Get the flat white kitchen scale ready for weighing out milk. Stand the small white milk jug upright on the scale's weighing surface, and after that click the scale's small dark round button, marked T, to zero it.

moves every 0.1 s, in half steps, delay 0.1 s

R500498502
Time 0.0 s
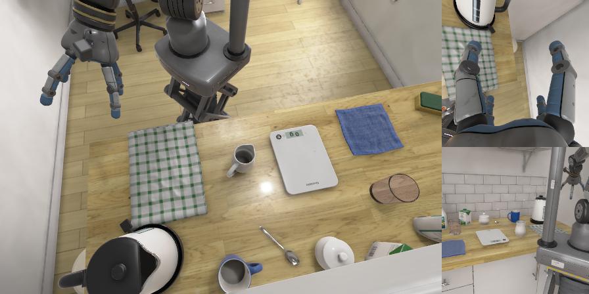C568 R437586312461574445417499556126t500427623i572500623m500572623r428500623e474531408

Ri502500499r498500499
Ri509500496r491500496
Ri512500494r488500494
Ri519500488r481500488
Ri515500490r485500490
Ri511500492r489500492
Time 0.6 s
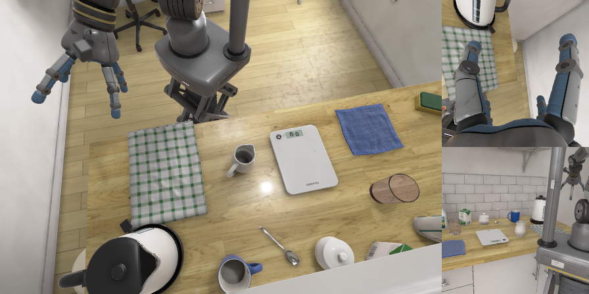C568 R437586311461574445417499556126t500427623i587500615m500572623r413500615e474531408

Ri506500495r494500495
hold
Rt500501500m500499500
R506504501500492500500t500512500m500488500
R518512500498480500500
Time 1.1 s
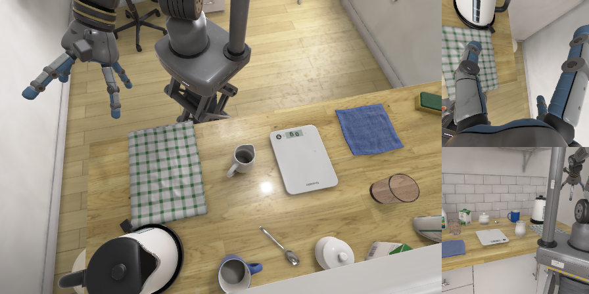C568 R437586311461574445417499556126t500428623i596500609m500572623r404500609e474531408

R529520498498470498500t500511499m500490499
R533522497498464498500t500507499m500490499
R534524495498464498500t500506500m500489500
R534524495498464498500t500505500m500495500
R536524495498462500500t500506500m500495500
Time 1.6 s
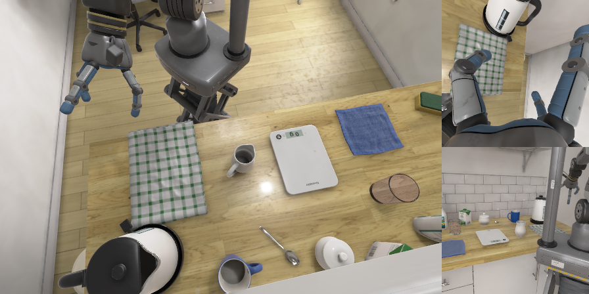C568 R446593310480574435404500529095t500444623i596500609m500553623r404500609e474531410

R536524495498462500500t500499500
R536524495498462498500t500507501i498500502m500481499r502500502
R536524495498462498500t500502500i501500500m500499500r499500500
R534522495498462500500t500507500i499500500m500493500r501500500
R534522495498462500500t500500499i500500499m500508500r500500499
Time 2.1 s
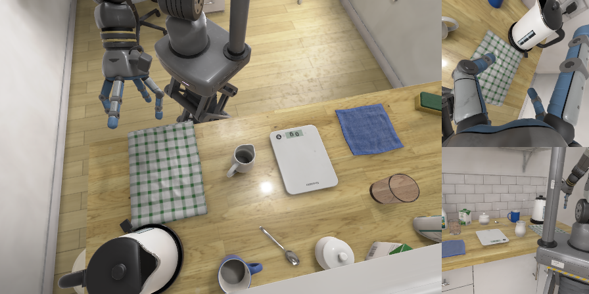C568 R456600307504573432400501495079t500451623i596500609m500543623r404500609e474531406

R536522495498462498500t500499500i501500499r499500499
R536524495498462498500t500498500
R534524495496464499500
R534522495496464499500i503500497r497500497
R534522495498462500500
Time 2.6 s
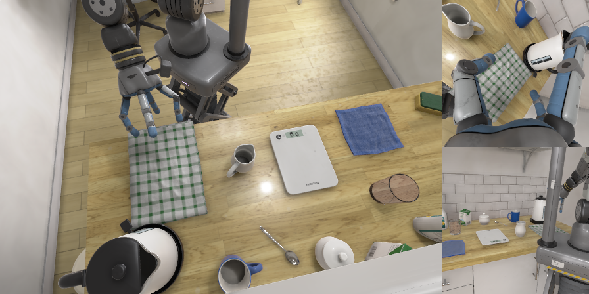C568 R466607305528571436408502462085t500450623i595500610m500549623r405500610e471531398

R534524495498462498500
R534526495498464498500
R534526495498464498500i503500497r497500497
R535524497498462500500
R535524497498462500500
